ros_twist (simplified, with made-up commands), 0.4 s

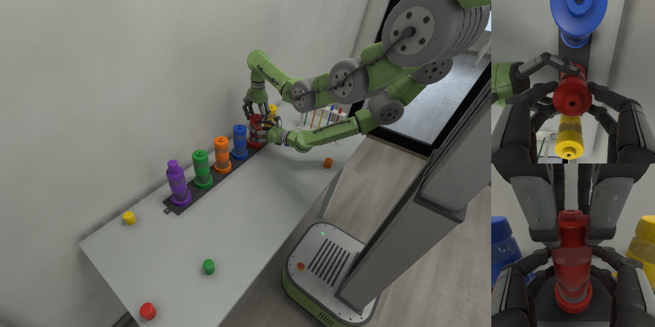R 587 -10 850, 98 0 -20, 1 -100 2, 49, tips 19 -34 146, 18 32 146, -18 32 146, -18 -35 146. L 592 -10 906, 0 -1 -100, 100 3 0, 40, tips 19 27 145, 18 -29 146, -18 -28 146, -18 26 145. Base. Camera 37 751 1507, 45 -57 -69, -77 -64 2

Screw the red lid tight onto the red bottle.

right_twist: {linear: {x: 0.000, y: 0.000, z: 0.000}, angular: {x: 0.00, y: 0.00, z: 0.00}}
right_gripper: {position: 0.034}
right_thumb: {thumb_x: 0.000, thumb_y: 0.000, thumb_z: 0.000}
right_index: {index_x: 0.000, index_y: 0.000, index_z: 0.000}
right_middle: {middle_x: 0.000, middle_y: 0.000, middle_z: 0.000}
right_ring: {ring_x: 0.000, ring_y: 0.000, ring_z: 0.000}
left_twist: {linear: {x: 0.000, y: 0.000, z: -0.002}, angular: {x: -0.01, y: 0.00, z: -2.02}}
left_gripper: {position: 0.026}
left_thumb: {thumb_x: 0.000, thumb_y: 0.000, thumb_z: 0.000}
left_index: {index_x: 0.000, index_y: 0.000, index_z: 0.000}
left_middle: {middle_x: 0.000, middle_y: 0.000, middle_z: 0.000}
left_ring: {ring_x: 0.000, ring_y: 0.000, ring_z: 0.000}
cmd_vel: {linear: {x: 0.000, y: 0.000}, angular: {z: 0.000}}
